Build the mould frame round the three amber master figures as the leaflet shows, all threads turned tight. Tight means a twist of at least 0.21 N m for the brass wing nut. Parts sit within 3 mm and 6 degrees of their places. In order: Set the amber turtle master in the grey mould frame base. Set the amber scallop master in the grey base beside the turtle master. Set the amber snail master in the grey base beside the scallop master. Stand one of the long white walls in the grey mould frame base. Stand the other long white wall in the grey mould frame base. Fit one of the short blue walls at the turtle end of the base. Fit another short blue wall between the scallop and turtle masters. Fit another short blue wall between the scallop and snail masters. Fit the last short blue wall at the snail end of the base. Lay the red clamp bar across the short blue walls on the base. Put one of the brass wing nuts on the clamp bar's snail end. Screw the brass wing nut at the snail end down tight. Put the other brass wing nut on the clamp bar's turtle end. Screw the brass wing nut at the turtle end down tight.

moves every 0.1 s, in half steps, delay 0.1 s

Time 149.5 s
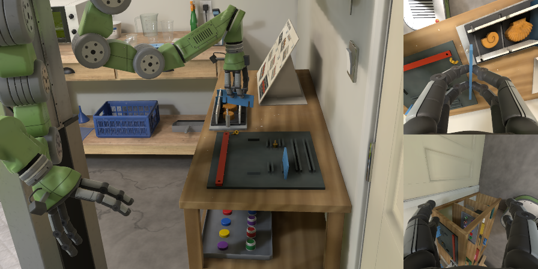C525 R438621425560580498420560499126t518426647i518574647m482574647r482426647e388609492 L520620604505600499538499592000t518507646i518492646m482492646r482507646e449579575

L474506599496460492500
L476510593498470493500
L481514577499482494500
L485518559501490496500
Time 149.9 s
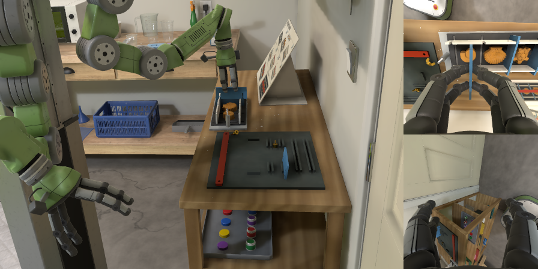C525 R438621425560580498420560499126t518426647i518574647m482574647r482426647e388609492 L515622625511599498511501599000t518507646i518492646m482492646r482507646e449582581

L491520534
L496520512
L497514500
L498508499
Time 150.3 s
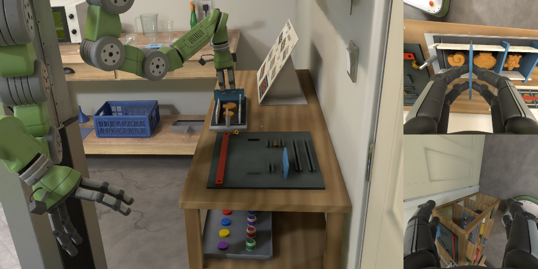C525 R438621425560580498420560499126t518426647i518574647m482574647r482426647e388609492 L514626631512599499509500600000t518507646i518492646m482492646r482507646e449584584

L498506499
hold
L498500499
hold
hold
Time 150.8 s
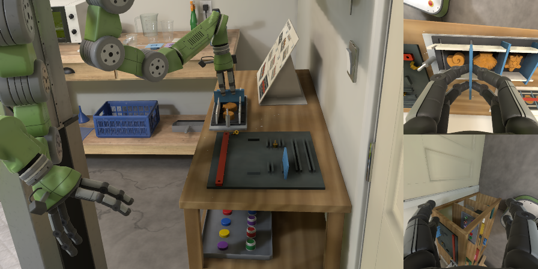C525 R438621425560580498420560499126t518426647i518574647m482574647r482426647e388609492 L514628631512599499509500600000t518507646i518492646m482492646r482507646e449585584

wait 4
L496502499500502500500
L496506499
L496506499500502500500
L497506500
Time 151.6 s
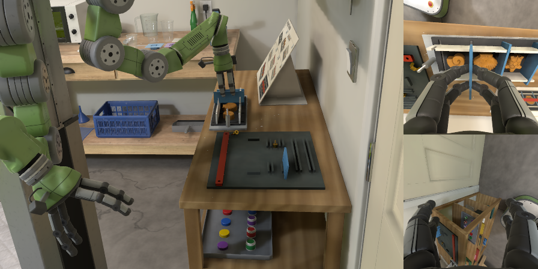C525 R438621425560580498420560499126t518426647i518574647m482574647r482426647e388609492 L514629631512599499510500600000t518507646i518492646m482492646r482507646e449585584

L498510499500502500500
L498516499
L497524500
L497528500
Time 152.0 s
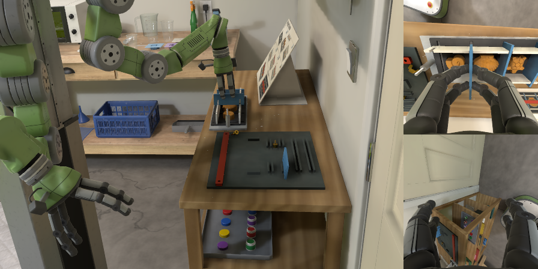C525 R438621425560580498420560499126t518426647i518574647m482574647r482426647e388609492 L514631631512599499511500599000t518507646i518492646m482492646r482507646e449586584

L497530498
L498526499
L498520499
L497512500
